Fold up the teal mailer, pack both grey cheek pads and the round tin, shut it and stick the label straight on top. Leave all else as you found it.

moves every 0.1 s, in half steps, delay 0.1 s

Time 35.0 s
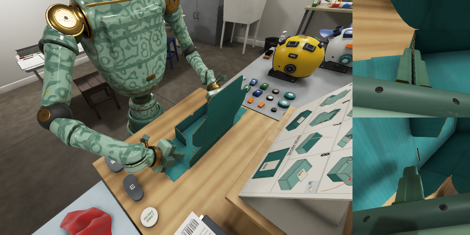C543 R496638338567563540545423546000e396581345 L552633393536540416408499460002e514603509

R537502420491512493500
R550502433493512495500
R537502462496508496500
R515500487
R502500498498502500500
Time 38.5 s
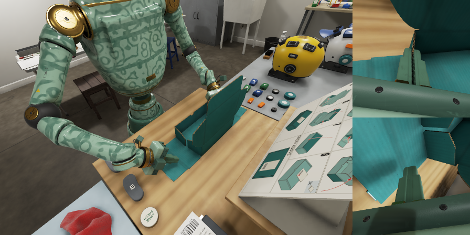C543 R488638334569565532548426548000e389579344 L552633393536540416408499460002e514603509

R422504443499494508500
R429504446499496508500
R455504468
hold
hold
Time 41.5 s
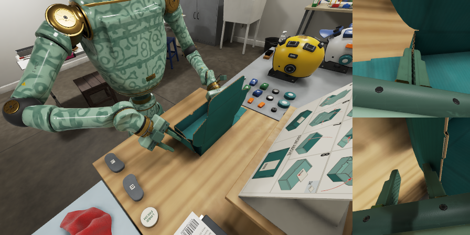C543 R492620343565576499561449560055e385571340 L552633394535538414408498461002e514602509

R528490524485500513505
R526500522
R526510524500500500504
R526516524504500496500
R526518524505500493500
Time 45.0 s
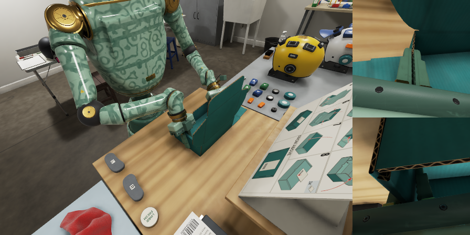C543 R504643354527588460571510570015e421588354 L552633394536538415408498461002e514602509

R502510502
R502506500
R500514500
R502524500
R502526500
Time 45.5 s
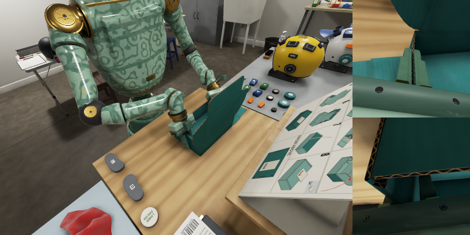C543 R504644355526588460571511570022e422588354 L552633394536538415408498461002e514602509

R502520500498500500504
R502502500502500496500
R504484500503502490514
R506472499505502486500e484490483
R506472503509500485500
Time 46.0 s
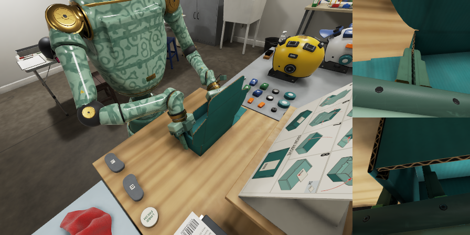C543 R504641355530588464571505570036e420587353 L552633394536538415408498461002e514603509

R504484502
hold
hold
R502500498
hold
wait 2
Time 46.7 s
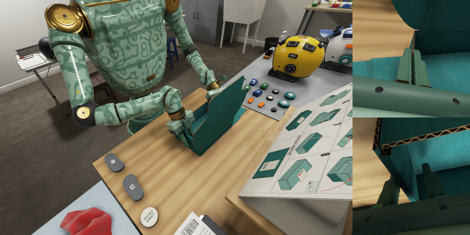C543 R505639355533588466571500570036e418586351 L552633394536538415408498461002e514603509

R502500500
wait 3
R500510500493502509497
R500518500485502515491
R500516502489500511500
R498510500496500504488
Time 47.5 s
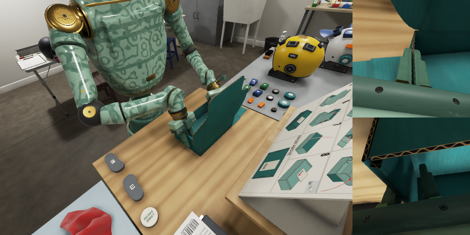C543 R505641355527588460571510569027e422587353 L552633394536538415408498461002e514603509

R496508496498500502500
R500510500498500502483
R500514500
R500518500
R500520500
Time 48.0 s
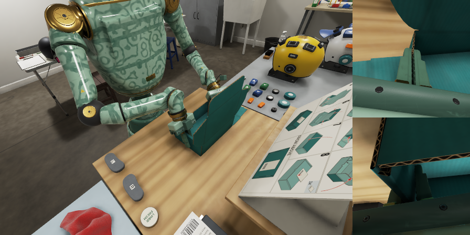C543 R504642354527588460571510569013e421587354 L553633394536538415408498460002e514603509

R500518500497500506500
hold
hold
R498516498497502506510
hold
R500524496495502507500
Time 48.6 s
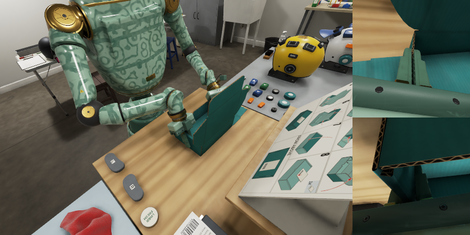C543 R504643355528588461571509570020e421587353 L553633394536538415408498460002e514603509

R500530498
R500530498
R500524498498502502504
R502504498502502498500
R504484500505500491511
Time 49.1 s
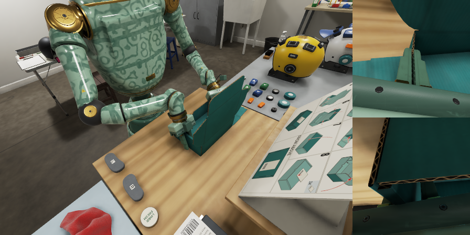C543 R504644355525588460571511569025e421588354 L553633394536538415408498460002e514603509

R506472499507500487500
R506470503509500485500
R504482502507500491500
hold
hold
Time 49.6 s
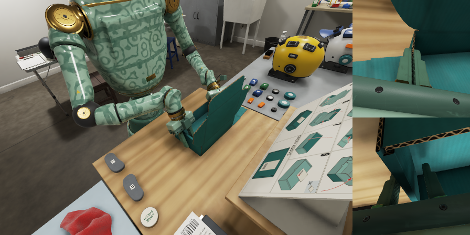C543 R505639355533588466571500570036e418587352 L553633394536538415408498460002e514603509

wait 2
R500502498500502500483 L500514500500500496514
R500502498500502500472e500496496 L498510502500500496522
R500502500500500500500 L490490505
R500500500 L485470509500500502520e489500515
L491462513499496534500
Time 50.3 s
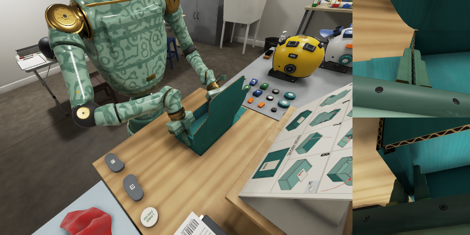C543 R504639355532588466572500570010e418586351 L552633394537539415408498460003e513603510

L499470514498492568517
L510478517504486584500
L512480517508482588500
R498500500500500500497 L510480519514478587500e558466495
L510482523518476585496e551468489
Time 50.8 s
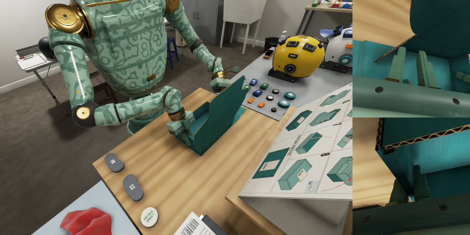C543 R505639355533588466572500570010e418586351 L553624398515558420435445448020e529594512

L514486525524472582500e549466485
R500500500 L518490526529470580500
L519496528533466577500
L517500531537464573496
L519502532542462568500
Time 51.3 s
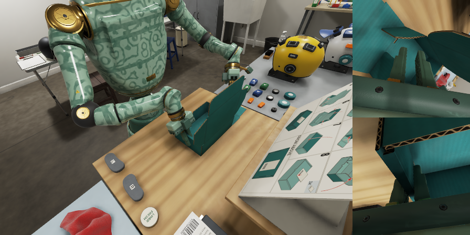C543 R504639355533588467572500570009e418586351 L556622405488574434496433426016e539587509

L519504532548460566500
L519504530552458562500
L519506528551456558497
L519514512539444551500
L522524494526430542500
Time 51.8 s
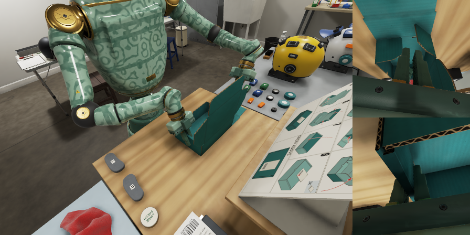C543 R505639355533588467572500570009e418586351 L562623413461582457556484419008e549576500

L521528484520424540500
L520528480518422543500
L518528474516424545500
L516528472516426547503
L514524473517428549503
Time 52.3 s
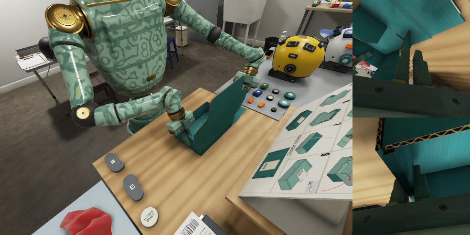C543 R505639355533588466572500570009e418586351 L567630409462574445592529474008e548578498

L511524471515430553493
L507524467513432555500
L499522464513436555500
L482520457510452545500
L466518455505468532500
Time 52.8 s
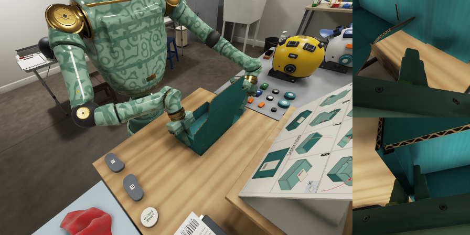C543 R505639355533588466572500570009e418586351 L570637400467564431563570535000e545582494

L454508482501482516500
L447500513
L442496519
L438496506
L440498485
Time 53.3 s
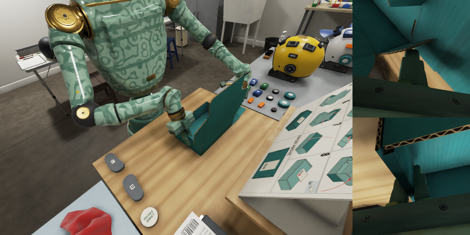C543 R505639355533588467572500570009e418586351 L558639397469561427545577545000e542586498

L447498471
L456500458
L467500449
L483500441
L499500442
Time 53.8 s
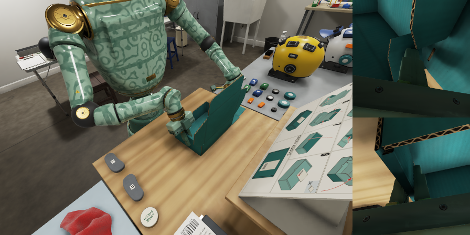C543 R504639355533588467571500570009e418586351 L545639388469561427546577545000e539589495

L503500464
L501500494
L501498536
L504496570
L525496576
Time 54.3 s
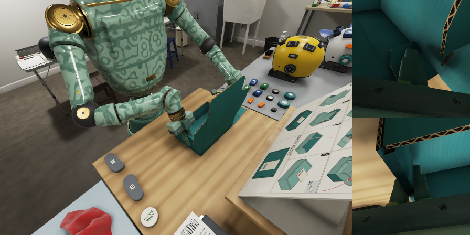C543 R505639355532588466572500570009e418586351 L545639383469561427546577545000e539589489

L548498568
L562500567504502500500
L565500570508506499500
L567498570508506499500
L567498570506506499500
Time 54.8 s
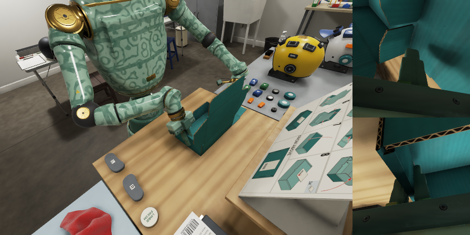C543 R504639355532588466572500570009e418586351 L559639405468563430547575546000e543583505

L563502571508506499500
L563504573508504497500
L561504573508504497500
L557504569506506499500
L534502543504504500500
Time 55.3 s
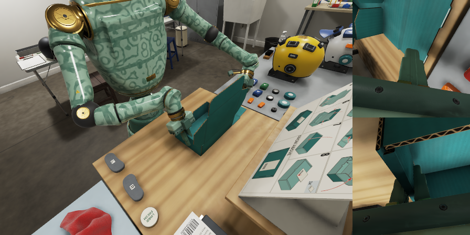C543 R504639355532588466572500570009e418586351 L574639423466568435550572549000e546579508

L509502515
hold
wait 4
R498500500
hold
hold
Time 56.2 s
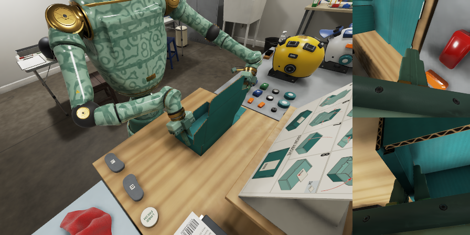C543 R504639355532588466572500570009e418586351 L578640428465569437551571549000e547578509

R498496500505500493500
R496492498511500489500
R496490496513500487500
R496494496513500487500
R498498498509500489500
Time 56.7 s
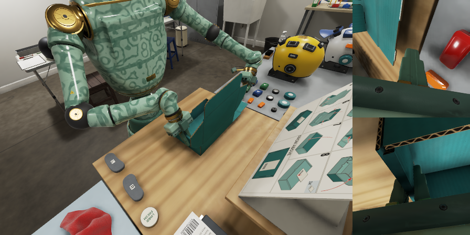C543 R504638354539588473571490569009e414585349 L578640428465569437551571549000e547578509

hold
hold
hold
L476500484500498500500
L453498468
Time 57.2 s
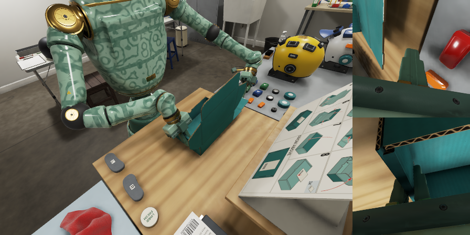C543 R504638354542588476571485569009e411585349 L578640428465569437550571549000e547578509

L455486468500498500500
L469470473
R500498502498500502500 L480454480498496498500
R500498502496500504500 L482444484495492494500
R500498504494500505500 L478446482493492495500
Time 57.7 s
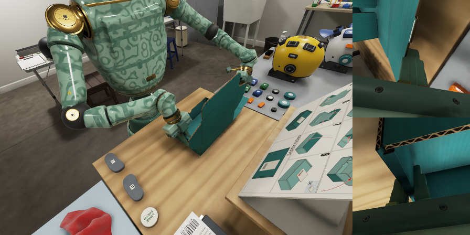C543 R504638354541588475571487569009e411585349 L569633420468569435550571550000e546577512

R502498504493500507500 L474456478493490493510
R504500504491500509500 L472468474497488484508
R502500504491500509500 L468478475500486478510
R503502506493500507500 L470486477504488476500
R502504504495500507500 L474490476506490473532
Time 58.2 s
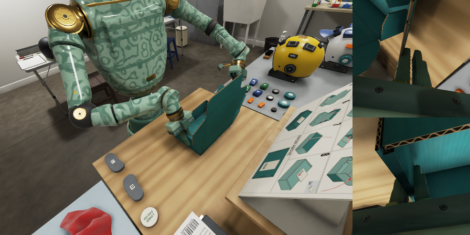C543 R504639355535588468571498570009e416586350 L562623414485571431554564555018e547573519

R502502502496500504500 L472488474508492475500
R500500502 L469482473510496477519
R498498500500502500500 L471484472512498479500
R498500500 L474492474513498485508
L467508467504500496500
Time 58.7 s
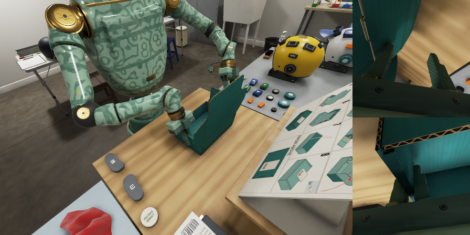C543 R504639355532588466572501570009e418587352 L555620407505579438563546563064e547575514

L458526462494500505500
L461534465485500515500
L467534473482500520479
L472524476491500511500
L476520478506500495500
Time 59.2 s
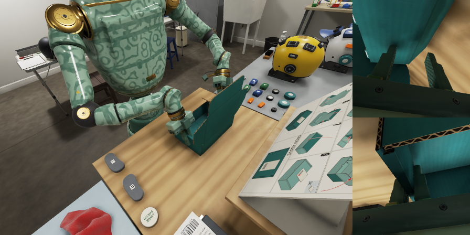C543 R504639355532588466572501570009e418587352 L546626398498573431558557559044e543583507

L480524482522502478504
L487530491535502465500
L496534496537500460500
L502538502537500462497
L507550505542500456500
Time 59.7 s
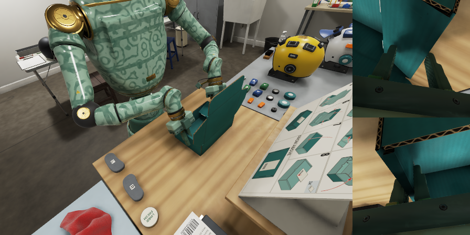C543 R504639355532588466572501570009e418587352 L542634394517585451568526568047e540588495

L509558507546498452500
L505540506531498467500e477512448
hold
hold
hold
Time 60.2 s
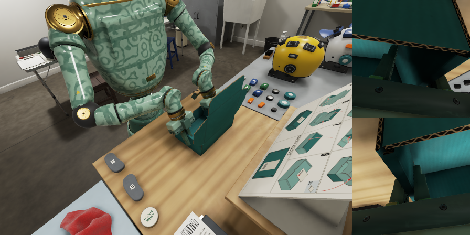C543 R504639355532588466572500570009e418587352 L543643395540588473570490571045e535591481

hold
hold
hold
L507502507500500500483
L511506515500500500471
L511510515502500498500
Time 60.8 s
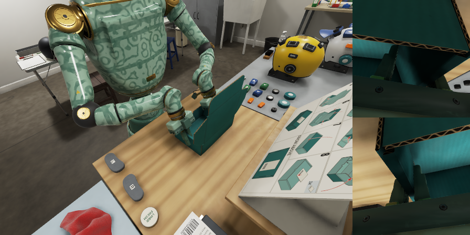C543 R504639355532588466572501570009e418587352 L544643396539588473570490571035e535591481

L511514513506500495490
L509520509508500495490
L507524507508498495490
L507522507506498495490
L505518506506498495491
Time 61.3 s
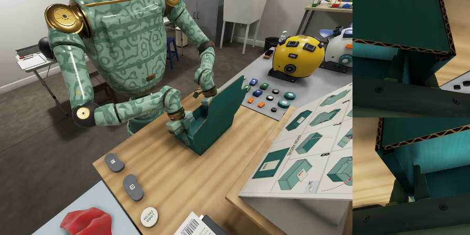C543 R504639355532588466572501570009e418587352 L545643397539588472571491570018e536591483

L502512504506498495492
L502512504504498498493
L502512504504498498493
L502512504506498495493
hold
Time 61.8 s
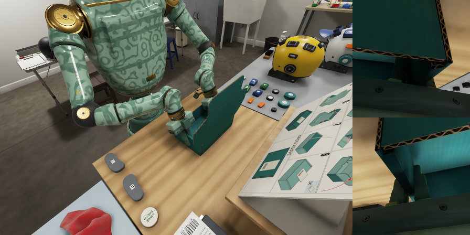C543 R504639355532588466572501570009e418587352 L545644397538588472571491570013e536591484

hold
L502508504506498495510
L505508506506498495509
L505518506
L502526502504498496500
L500526502
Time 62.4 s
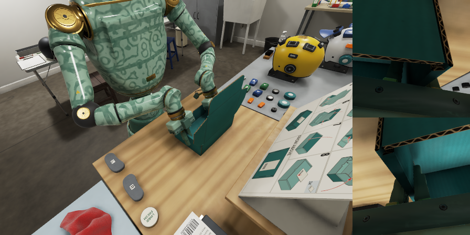C543 R504639355532588466572501570009e418587352 L546645398539588474571489570022e536591483

L500520502500498498504
L500504500496498500500
L498486498490500505512
L498474496487500509500
L496470496487500509500
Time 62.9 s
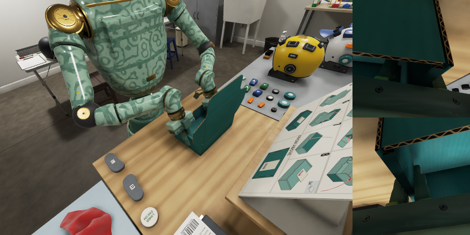C543 R504639355532588466572501570009e418587352 L545644398537589473571492570036e536591484

L496482496491500507500
hold
L500498500
hold
R500500500500500500517 L500494502
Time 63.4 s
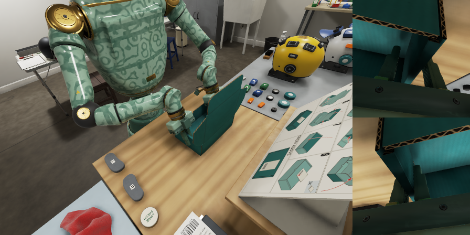C543 R504639355532588466572501570009e418587352 L545641397533588467571500571036e538590487

R500498502500498500500 L500466500e512488497
R500492504 L498434502
R498464502500498500500e501486488 L489416513
R498432500e502478480 L484412522500504500500
R494410497e504474476 L488412525498532500500
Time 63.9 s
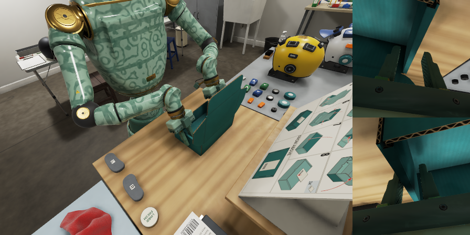C543 R504634355533588466571500571026e418584349 L544626399533588466571501570036e542586488

R485408491 L498412524494560501503
R457436474504502504500 L506412524492574501500
R428470454507506505512 L510410523492580501500
R411496444511508507500 L516412523492582501500
R407508444513510511513 L526418518490580503504
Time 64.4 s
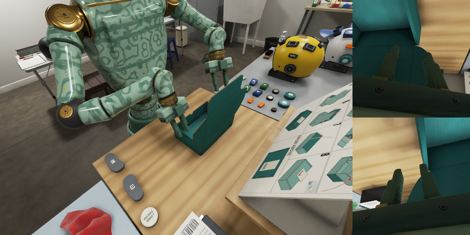C543 R493618348530590469573499569038e406577341 L544602405507586449598503519039e553569504

R409512444513510511500 L547438506490580503500e517462512
R409514444513510511514 L564460492490580501500e512484477
R409512444513510511500 L570490479490578501500e509498441
R407512444513510511513 L572514471492574501500e504500411
R409512444513510511500 L573526465494556501500
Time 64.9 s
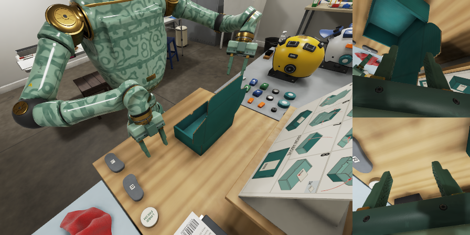C543 R469621333519596478579499562077e384567338 L559592404467581452585503447043e557564495

R409512446513510511504 L569528466496534500500
R407510446513510511500 L542520480498516498500
R413508450513510511500 L516508495
R447504471
R481502492
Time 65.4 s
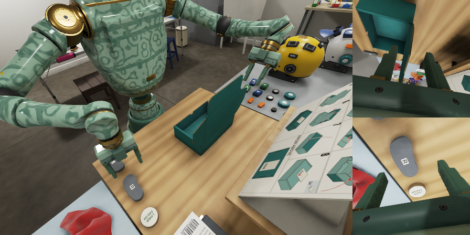C543 R447624319509599488584499555083e372558338 L571597399456579458570502429043e557563482

hold
hold
hold
R500498500
hold
L498498500
